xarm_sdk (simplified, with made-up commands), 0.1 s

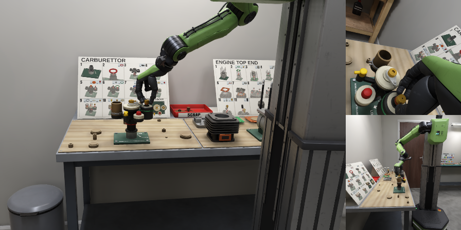R 290 -406 149, 0 -1 -100, 84 -54 1, 16, tips 13 30 124, 24 61 125, 6 60 124, -10 41 59. Base. Camera 220 719 414, -2 -96 -27, -100 1 4
arm.set_servo_cartesian([290.3, -406.1, 149.4, 179.5, 0.4, 57.6])
arm.set_gripper_position(137)
arm.move_thumb(12.6, 30.0, 124.0)
arm.move_index(23.7, 61.3, 124.5)
arm.move_middle(6.3, 59.8, 124.3)
arm.move_ring(-9.9, 40.8, 59.0)
base.move(0.0, 0.0, 0.0)

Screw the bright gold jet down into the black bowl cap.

arm.set_servo_cartesian([291.3, -406.0, 149.5, 179.9, 1.6, 81.9])
arm.set_gripper_position(132)
arm.move_thumb(13.6, 32.2, 123.9)
arm.move_index(23.7, 60.9, 124.5)
arm.move_middle(6.3, 59.3, 124.8)
arm.move_ring(-9.9, 40.3, 62.5)
